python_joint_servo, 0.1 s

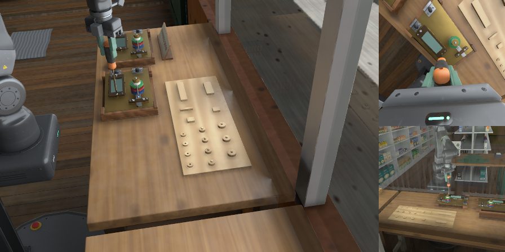R joints -37 14 103 0 64 -16, 382 163 200, 0 1 -100, 79 -61 0, 31. Torso joints 503. Base. Camera 480 -1080 815, 10 79 -61, 99 -16 -4
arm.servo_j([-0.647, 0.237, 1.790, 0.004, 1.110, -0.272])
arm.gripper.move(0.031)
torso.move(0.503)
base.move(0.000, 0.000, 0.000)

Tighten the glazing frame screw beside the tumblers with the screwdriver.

arm.servo_j([-0.642, 0.240, 1.784, 0.006, 1.116, -0.774])
arm.gripper.move(0.000)
